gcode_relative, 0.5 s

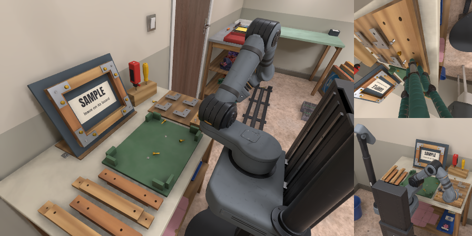R 289 -274 40, 57 33 -75, -65 -37 -66, 25. Base. Camera 124 487 582, 32 -72 -62, -89 -46 7

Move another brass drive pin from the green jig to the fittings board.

G91 G1 X8.7 Y22.9 Z30.8 A-4.4 B-0.2 C5.0 S25.8
